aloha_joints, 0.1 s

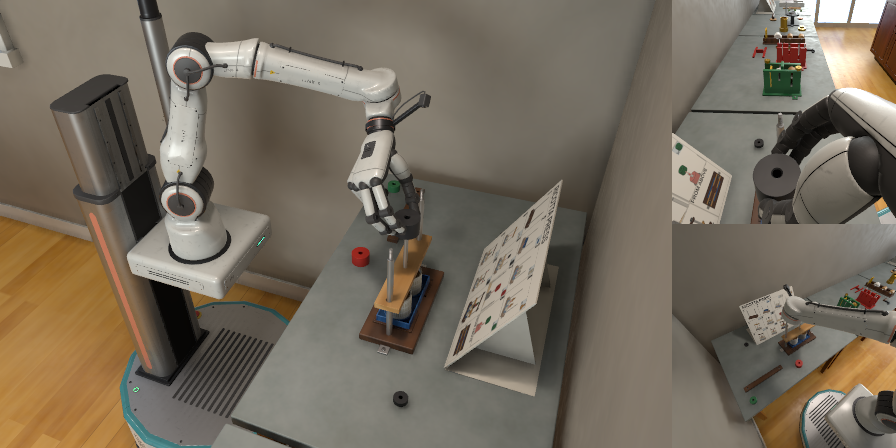R joints -20 7 99 -78 94 121, 639 -5 271, 53 -15 -83, -26 -96 1, 50, tips 22 30 177, 34 102 178, 8 101 178, -14 61 80, -31 60 72. Torso joints 417. Base. Camera 914 -966 1055, -32 71 -62, 92 38 -4
[-0.347, 0.126, 1.726, -1.363, 1.643, 2.109, 0.36, 0.022, 0.030, 0.177, 0.034, 0.102, 0.178, 0.008, 0.101, 0.178, -0.014, 0.061, 0.080, -0.031, 0.060, 0.072, 0.417, 0.000, 0.000, 0.000]

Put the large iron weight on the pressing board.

[-0.348, 0.125, 1.723, -1.366, 1.649, 2.104, 0.26, 0.025, 0.057, 0.171, 0.032, 0.089, 0.176, 0.009, 0.088, 0.174, -0.015, 0.061, 0.080, -0.030, 0.059, 0.073, 0.418, 0.000, 0.000, 0.000]
